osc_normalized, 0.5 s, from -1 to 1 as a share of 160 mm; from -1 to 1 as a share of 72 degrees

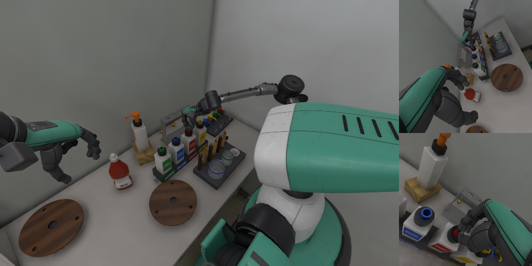R 542 -130 213, 1 1 -100, 100 -1 1, 5, tips 14 34 124, 23 53 125, 6 55 125, -10 41 60, -21 41 55. L 430 329 463, 0 0 -100, -35 94 0, 53, tips 16 -13 125, 24 -81 126, 7 -81 126, -10 -40 66, -21 -39 60. Base. Camera 97 348 800, 45 -57 -69, -74 -67 7

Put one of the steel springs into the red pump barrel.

[0.000, 0.000, 0.000, 0.000, 0.000, 0.000, 0.80, 0.002, -0.034, 0.003, 0.001, 0.019, -0.003, 0.002, 0.034, 0.012, 0.000, 0.000, 0.000, 0.000, 0.000, 0.000, 0.000, 0.000, 0.000, 0.000, 0.000, 0.000, -0.12, 0.000, 0.000, 0.000, 0.000, 0.000, 0.000, 0.000, 0.000, 0.000, 0.000, 0.000, 0.000, 0.000, 0.000, 0.000, 0.000, 0.000, 0.000]
